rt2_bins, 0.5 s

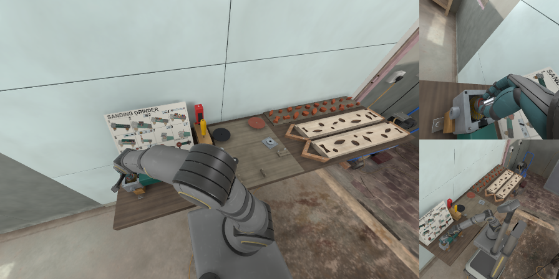R 368 402 118, 0 1 -100, 71 70 1, 13, tips 12 26 104, 18 51 105, 3 52 105. Base. Camera 11 136 676, 63 -17 -76, -27 -96 0

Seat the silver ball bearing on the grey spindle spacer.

0 128 127 131 128 128 128 207 129 129 128 128 129 128 128 129 128 128 128 128
